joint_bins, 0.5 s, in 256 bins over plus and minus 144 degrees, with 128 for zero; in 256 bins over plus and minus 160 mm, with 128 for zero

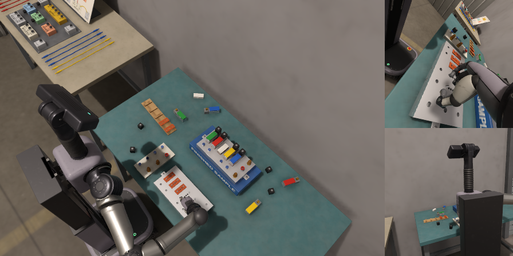R joints 113 107 59 107 -63 -77 -83, 315 -354 918, -1 -1 -100, 18 98 -1, 22, tips 13 15 91, 13 64 92, 6 36 62, -8 34 55. Torso joints 798. Base. Camera 65 -663 2323, 33 39 -86, 81 -59 4

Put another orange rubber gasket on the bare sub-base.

127 106 124 131 131 145 140 70 128 128 128 128 128 128 128 128 128 128 128 128 128 128 128 128
